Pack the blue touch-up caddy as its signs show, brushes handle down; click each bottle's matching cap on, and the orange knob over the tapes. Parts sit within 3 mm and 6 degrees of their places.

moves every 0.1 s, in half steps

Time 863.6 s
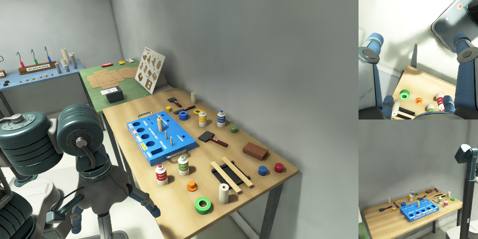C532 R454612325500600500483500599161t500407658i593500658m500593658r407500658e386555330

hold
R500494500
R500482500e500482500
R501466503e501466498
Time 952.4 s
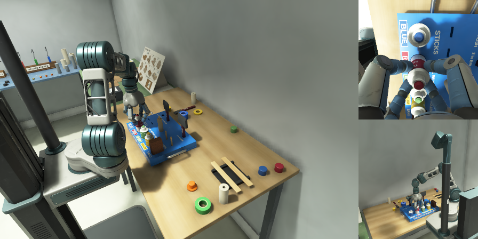C532 R436640482501600499596499472035t500474656i527500656m500528656r473500657e431541419

R500534500i480501490r521501490
R501536498i480501491r521501490
R500530500
R500516500
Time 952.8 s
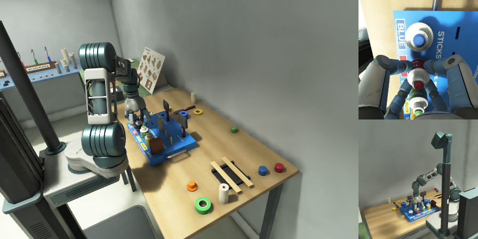C532 R436647482501600499596498472035t500474656i527500656m500528656r473500657e431543422

Ri480501491r521501490
Ri480501491r521501490
Ri480501491r521501490
R500502500t500509496i485501493m500484493r516501493
Rt500503499i495500498m500494498r505500498
Rt500499500i501500500m500501500r499500500
Rt500497500i503500500m500503500r497500500
Rt500496500i505500500m500505500r496500500
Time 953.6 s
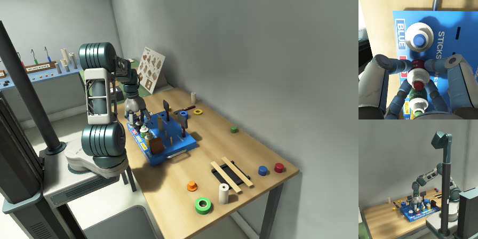C532 R436647482501600499596499472041t500471656i530500656m500530657r470500657e431543422

hold
Rt500497500i502500500m500502500r497500500
Rt500497500i502500500m500501500r497500500
R500494500t500492501i507500501m500506501r493500501
R500470500t500489501i510500501m500510501r490500501
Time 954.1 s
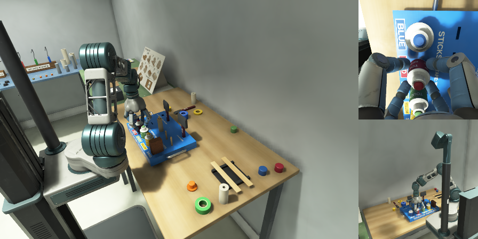C532 R436647482501600499596499472050t500465657i534500657m500534657r465500657e431543422

R502444501i509500501
R508420506
R517408512r497500500
R533408520
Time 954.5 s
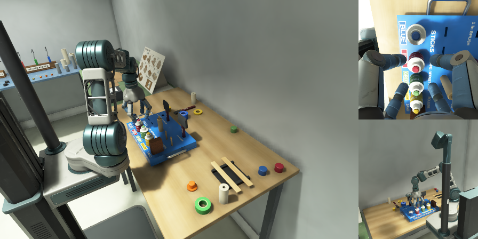C532 R438631483501600499596499472067t500457658i543500658m500543658r457500658e432540417

R546416530500498500500
R563434542
R575452549500498500500
R583474555
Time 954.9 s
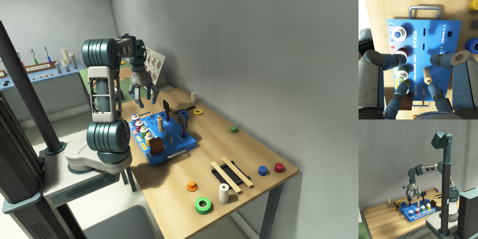C532 R450616491501600500596499473067t500457658i543500658m500543658r456500658e437540421

R587490557500498500500
R588502559500496500500
R588508559
R586516559
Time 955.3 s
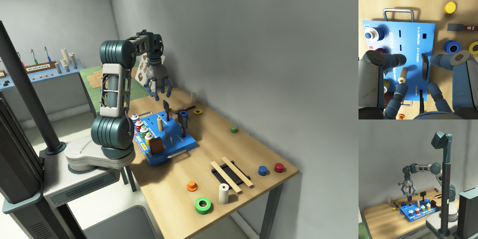C532 R468616504500600499597500475067t500457658i543500658m500543658r456500658e446545436

R585524556501498498500
R580538552
R573554549503498499500
R561572541
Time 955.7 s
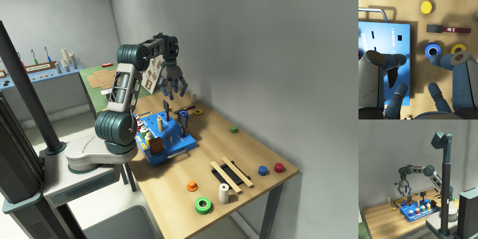C532 R485623515500600499597500477067t500457658i543500658m500543658r456500658e455553450

R550584535503498499500e534550543
R535592524e526550531
R522594514
R510582507
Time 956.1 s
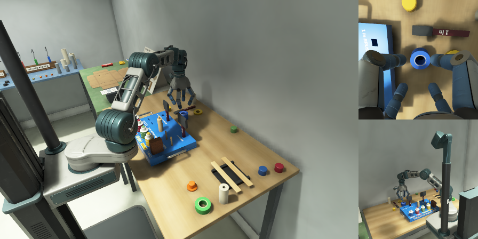C532 R493641520500600500597500477067t500457658i543500658m500543658r456500658e461563457

R503564503
R500536500
hold
hold
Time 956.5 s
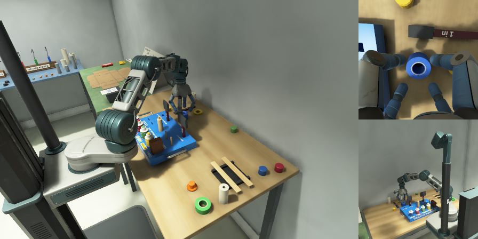C532 R494650521500600500597500477067t500457658i543500658m500543658r456500658e462566459

hold
R502522501
R501544503
R499546502
